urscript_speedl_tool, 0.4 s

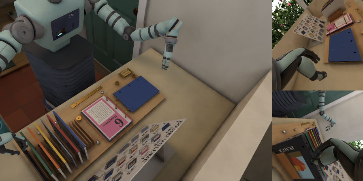R -333 676 240, 41 91 -10, 62 -19 76, 9, tips 12 28 104, 18 50 105, 3 50 105. L 223 691 739, 0 100 0, 7 0 100, 39, tips 12 -14 104, 18 -65 105, 4 -65 106. Base. Camera 858, 8 78 62, 99 -10 0

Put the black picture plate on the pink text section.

speedl(in_tool([0.011, -0.001, 0.021, 0.01, -0.01, 0.01]), a=5) # right
rq_move(226) # right
set_thumb([0.000, 0.000, 0.000]) # right
set_index([0.000, 0.000, 0.000]) # right
set_middle([0.000, 0.000, 0.000]) # right
speedl(in_tool([0.000, 0.000, 0.000, 0.00, 0.00, 0.00]), a=5) # left
rq_move(131) # left
set_thumb([0.000, 0.000, 0.000]) # left
set_index([0.000, 0.000, 0.000]) # left
set_middle([0.000, 0.000, 0.000]) # left
set_base([0.000, 0.000, 0.000])
